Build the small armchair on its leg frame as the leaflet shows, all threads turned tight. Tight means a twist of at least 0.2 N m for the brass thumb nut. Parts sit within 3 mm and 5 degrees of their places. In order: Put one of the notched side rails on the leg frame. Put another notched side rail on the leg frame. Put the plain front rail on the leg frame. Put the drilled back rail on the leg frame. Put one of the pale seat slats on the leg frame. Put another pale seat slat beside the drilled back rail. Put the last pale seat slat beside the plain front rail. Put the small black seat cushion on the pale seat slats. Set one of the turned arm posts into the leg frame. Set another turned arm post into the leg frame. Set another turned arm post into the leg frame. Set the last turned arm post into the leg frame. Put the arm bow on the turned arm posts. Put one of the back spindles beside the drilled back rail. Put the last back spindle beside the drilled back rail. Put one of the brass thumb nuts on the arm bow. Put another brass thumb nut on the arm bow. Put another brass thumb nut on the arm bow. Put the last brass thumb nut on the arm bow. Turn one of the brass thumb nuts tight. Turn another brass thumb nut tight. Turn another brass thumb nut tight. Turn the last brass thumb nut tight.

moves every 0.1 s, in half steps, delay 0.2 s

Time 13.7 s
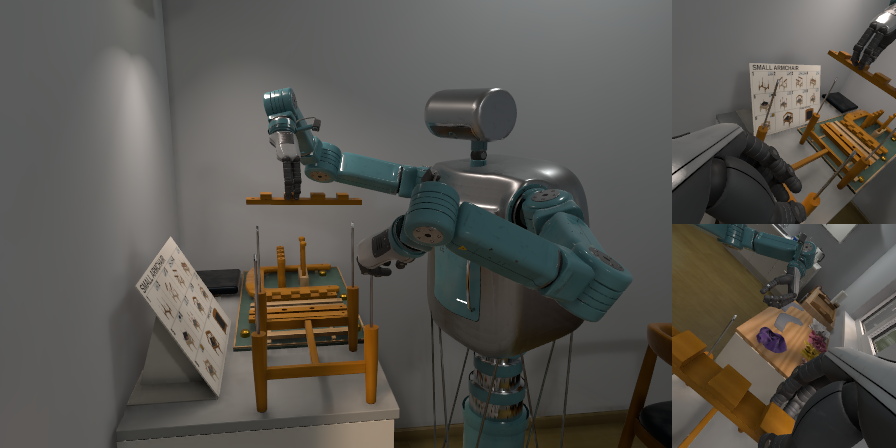C513 R474551557500600500512500401025t516528624i524567625m506568625e491543634 L523569477534557575594475477008t515465624i524442625m506441625e593568446

R518530393
R514532392
R514532392
R517530397e536492409
R514532421e530490437
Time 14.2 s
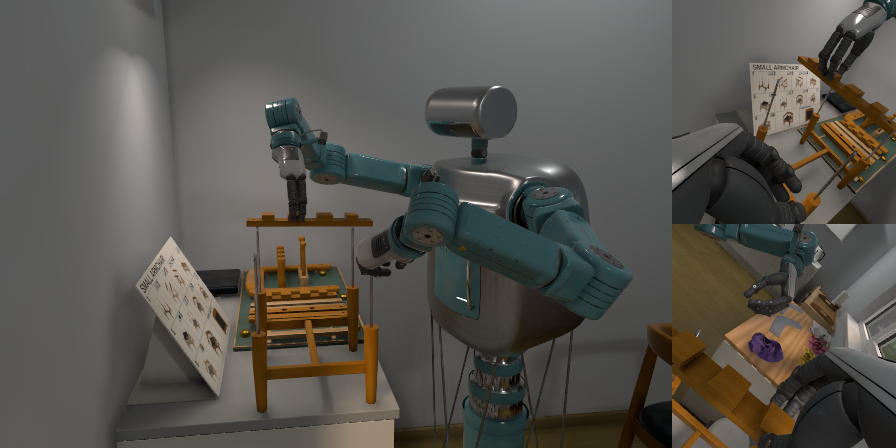C513 R479557525500600500512500401025t516528624i524567625m506568625e494541611 L523569477534557575594474477008t515465624i524442625m506441625e593567446

R506532449e518496465
R499522478e507504488
Re501500498
hold
hold
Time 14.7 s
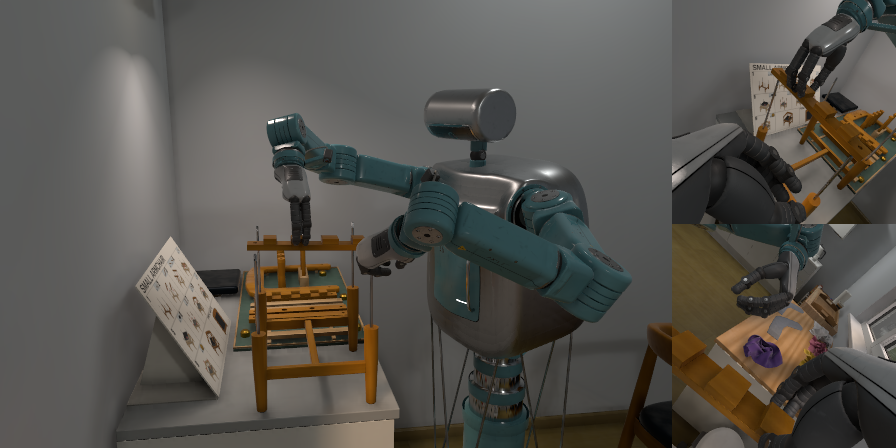C513 R481564510500600500512500401025t516528624i524567625m506568625e501540596 L523569477534557575594475477008t515465624i524442625m506441625e593568446

hold
hold
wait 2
R500498502t503521494m500489497
hold
Ri498488496
